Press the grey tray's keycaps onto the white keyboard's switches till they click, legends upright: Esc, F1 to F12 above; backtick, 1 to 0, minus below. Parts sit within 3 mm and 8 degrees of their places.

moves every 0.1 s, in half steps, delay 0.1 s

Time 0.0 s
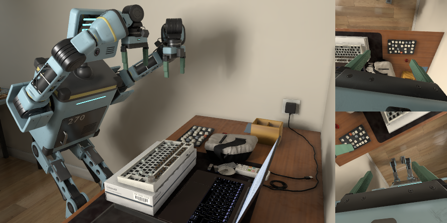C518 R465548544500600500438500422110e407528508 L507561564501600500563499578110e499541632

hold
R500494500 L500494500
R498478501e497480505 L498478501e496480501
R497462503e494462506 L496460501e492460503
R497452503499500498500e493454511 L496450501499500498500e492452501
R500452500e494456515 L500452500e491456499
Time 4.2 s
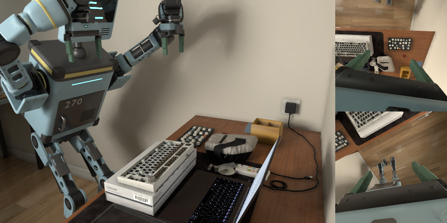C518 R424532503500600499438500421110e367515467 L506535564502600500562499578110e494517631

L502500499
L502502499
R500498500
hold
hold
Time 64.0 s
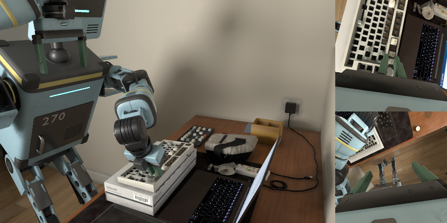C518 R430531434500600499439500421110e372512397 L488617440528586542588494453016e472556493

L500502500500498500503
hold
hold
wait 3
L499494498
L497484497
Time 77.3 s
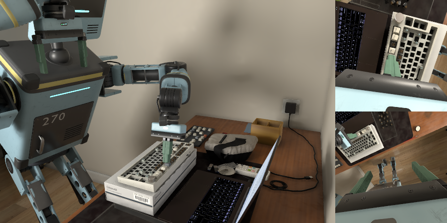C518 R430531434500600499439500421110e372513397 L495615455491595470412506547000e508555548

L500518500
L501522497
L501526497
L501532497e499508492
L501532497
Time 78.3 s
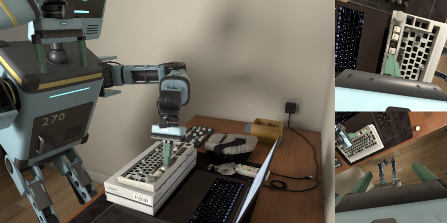C518 R430531434501600499439500421110e372513397 L495617455491595470412506547000e508556547

L501472502501500502500
L504468511501496502500
L511474532506480504500
L521476550511460509519
L531482574516438511500
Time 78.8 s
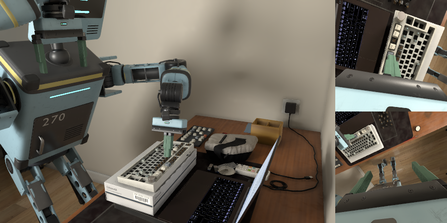C518 R430531434501600499439500421110e372513397 L497611459491596472407502537000e508553550

L536488594520424515500e503476571
L539496605521418512500
L540502607520416510500
L538510607520416508500
L538510607519414506500
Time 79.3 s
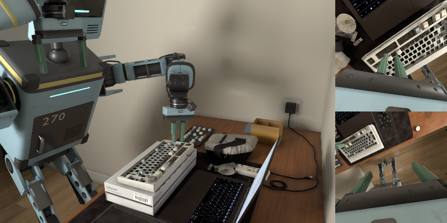C518 R430531434501600499439500421110e372513397 L508609488497599486410491457019e508549573

L538514607518414503500e486494570
L536516608517416501500
L536520608516416499500
L534524609515414495500
L534526609515414493500
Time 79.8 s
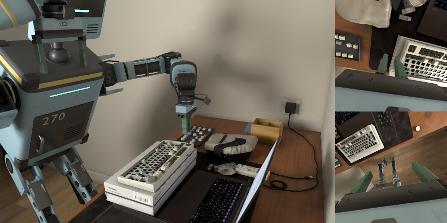C518 R430531434501600499439500421110e372513397 L518613515502600499462500408019e505549589

L532528609514414491500
L530532608513416487500
L529538604512416485500
L527546601511416482500
L523552594510416480500e475514540
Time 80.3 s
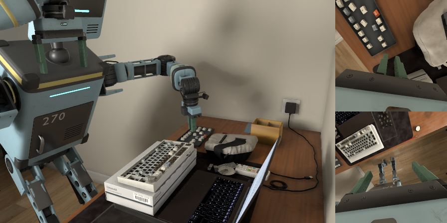C518 R430531434501600499439500421110e372513397 L527624547508598515548510413019e495556610

L516550573509420478500e484510522
L510546549508426478500e494510508
L504540530506440481500e500510500
L501530516503456484500e504506494
L500520506501476491500
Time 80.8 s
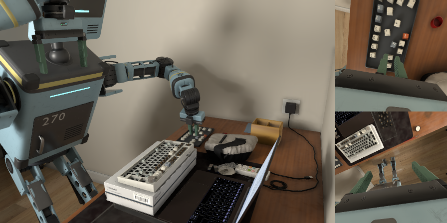C518 R430531434500600499439500421110e372513397 L529636560512596527591501458019e493558612

L501512502501492497500
L500506500
L499504498500500500500
hold
L500500500
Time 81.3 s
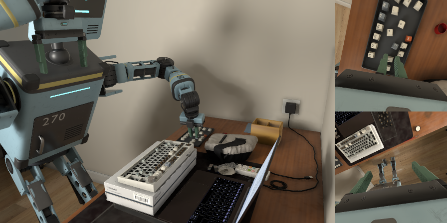C518 R430531434500600499439500421110e372513397 L529638560512595528592499461019e494559612

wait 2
L500508500
L503516501
L503518501
L500516500
L500510500
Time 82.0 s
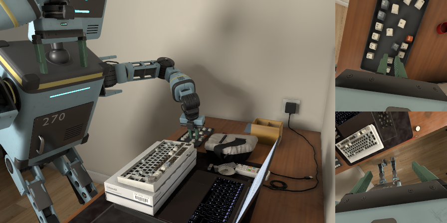C518 R430531434500600499439500421110e372513397 L530640560512595528592500461019e494559611

L500506500
hold
hold
L500500500500500500497
L500500500500500500496
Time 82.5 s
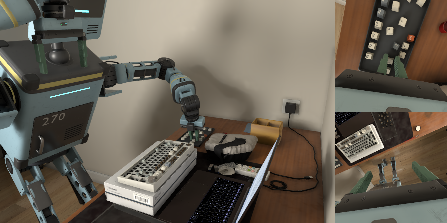C518 R430531434500600499439500421110e372513397 L530642560512595528592500461018e495560610

hold
L500500500500500500497
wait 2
L500500500500500500496
L500500500500500500508
hold
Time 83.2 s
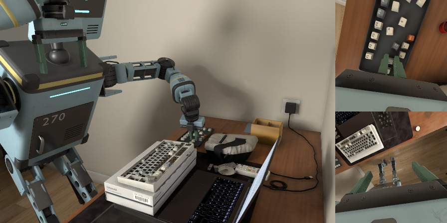C518 R430531434500600499439500421110e372513397 L530642560512595528592500461015e495560610

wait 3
L500492500
L499482498500504500500
L499470492498522507500
L499458484497542516500
L496448468494562521500
L490444453493576523500
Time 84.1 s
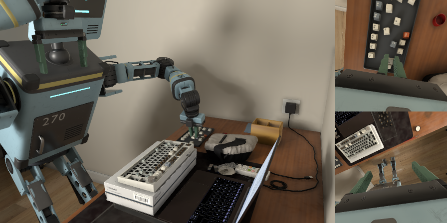C518 R430531434500600499439500421110e372513397 L529635558511596525584504446015e494558612

L487446441492582522500e511480488
L485450436492584520500
L483456430489584518500
L480462427489584516500
L479464425487586513500
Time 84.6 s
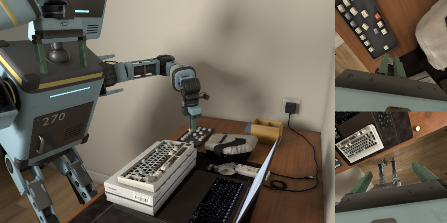C518 R430531434500600499439500421110e372513397 L526621542506599511523510403015e496554608

L478468423486586509500e516484467
L476472422485584507500e518480460
L473474420485584505500
L471476421484586503500
L471478421484586501500
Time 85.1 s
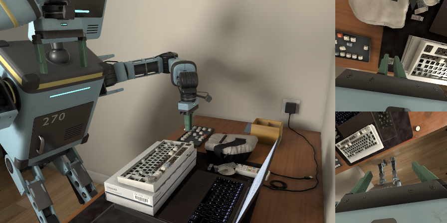C518 R430531434500600499439500421110e372513397 L519613521501600496445497416015e501550598

L471484419482584497500
L470488422481584494500e514492455
L468492422480584492500
L469498426480584490500
L473510439479580488500
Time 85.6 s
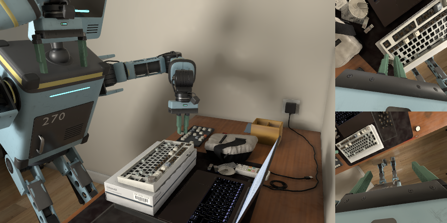C518 R430531434501600499439500421110e372513397 L510608499495598482402492483015e506549586

L480514454481574487500
L487516473484560489500e503508495
L491518486486544490500
L496514495492524494500
L499508498
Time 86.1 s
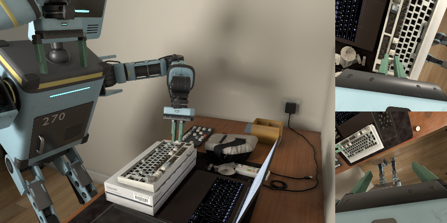C518 R430531434500600499439500421110e372513397 L505612489491595471410505544015e507552582

L500504500
L500504500
hold
hold
hold
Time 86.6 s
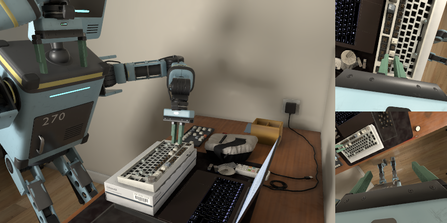C518 R430531434500600499439500421110e372513397 L505614488490595470412506546015e507553582

L500510500
L498518501
L498518501
L500512500
L502510499
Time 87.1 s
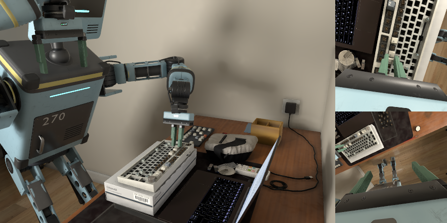C518 R430531434500600499439500421110e372513397 L505617488490595470412506546015e507554582

L502506499500502500510
L500504500500502500503
hold
hold
hold
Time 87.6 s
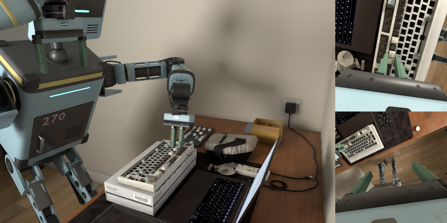C518 R430531434500600499439500421110e372513397 L505618488490595470412506547018e507555581

hold
L500498500
L501490502
L501482502
L501486502
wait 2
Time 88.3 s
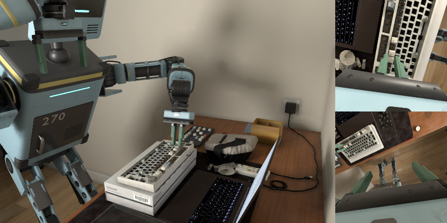C518 R430531434500600499439500421110e372513397 L505615489490595470412506547018e507554582

L500500500500500500482
hold
hold
hold
L500502500
L500508500
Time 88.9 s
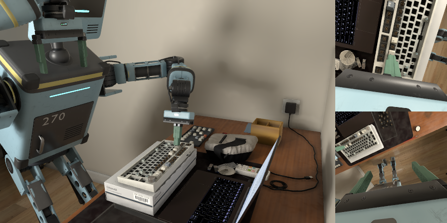C518 R430531434500600499439500421110e372513397 L505615489490595470412506547000e507554582

L500514500
L499518498
L499520498
L499526498
L499532498
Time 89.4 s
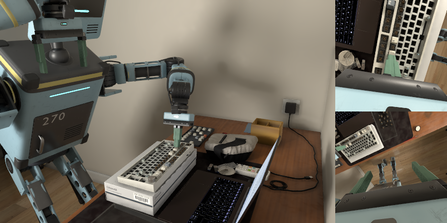C518 R430531434501600499439500421110e372513397 L505617489491595469412507547000e507555582

L499532498503500501500
hold
hold
L499506498
L499484498
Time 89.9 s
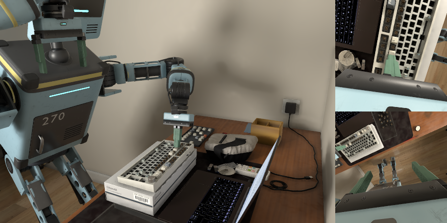C518 R429531434501600499439500421110e372513397 L505617489491595470412507547000e507555582

L501472502
L503468514500498500500
L508472537503488501500e491482535
L516474560503476501517
L525482587505464503500
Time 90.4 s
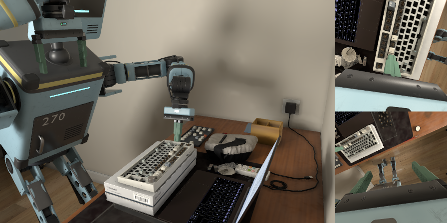C518 R430531434500600499439500421110e372513397 L506611494492595471409505541000e505552589

L530488608507456502500
L531496618507454502500
L531504618507452502500
L533510618505452503500
L533514618505452503500
